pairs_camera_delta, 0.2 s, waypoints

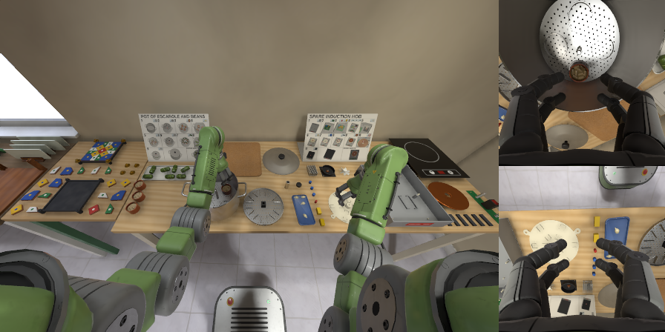R 412 140 691, 0 65 76, -100 0 0, 43, tips 18 -30 146, 18 30 146, -18 30 146, -18 -30 146. L -139 54 811, 0 64 77, -72 -53 44, 53, tips 18 35 146, 18 -34 147, -18 -34 146, -18 34 146. Base. Head 0 49. Camera 818, 0 -65 -76

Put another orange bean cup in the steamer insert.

R: position x=-1 y=+0 z=+0 rotation rx=+0.1 ry=+0.1 rz=-0.1 grip=+1 thumb thumb_x=+0 thumb_y=-1 thumb_z=+1 index index_x=+0 index_y=+0 index_z=+1 middle middle_x=+0 middle_y=+0 middle_z=+1 ring ring_x=+0 ring_y=+0 ring_z=+1 | L: position x=-86 y=+9 z=-19 rotation rx=-1.0 ry=-5.2 rz=-6.1 grip=+2 thumb thumb_x=+0 thumb_y=+1 thumb_z=+0 index index_x=+0 index_y=+0 index_z=+0 middle middle_x=+0 middle_y=-1 middle_z=+0 ring ring_x=+0 ring_y=+2 ring_z=+0 | base forward=+0 left=+0 turn_left=+0.0 | head pan=-0.2 tilt=+0.0
